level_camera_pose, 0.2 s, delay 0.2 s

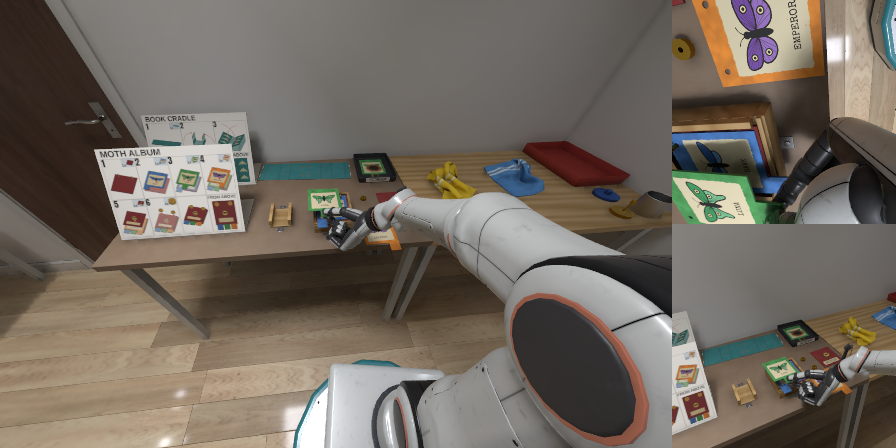R -28 499 543, -79 10 61, 2 99 -12, 0, tips 22 55 176, 24 74 178, 9 64 89, -14 61 80, -31 59 73. Base. Camera 594, 0 70 71, 100 0 0
R493625386421510561502599488000t500500500i500500500m500500500r500500500l500500500 B500500500

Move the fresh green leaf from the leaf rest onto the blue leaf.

R500628387421511561503599486000t503515495i502488495l501499500
